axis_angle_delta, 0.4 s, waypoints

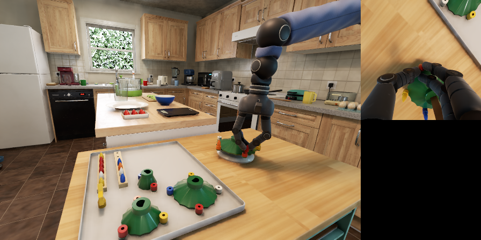R 600 -298 87, 3 7 -100, 92 40 5, 0, tips 0 -12 176, 15 12 179, -15 3 175. Base. Camera 370 261 318, 69 -67 -26, -69 -72 3

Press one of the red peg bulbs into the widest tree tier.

position: -0.1 0.1 0.4; rotation: -0.42 0.82 0.38 0.1; thumb: 0.0 0.6 -0.3; index: 0.0 -1.2 -0.5; middle: 0.0 -0.1 0.0
base: 0.0 0.0 0.0
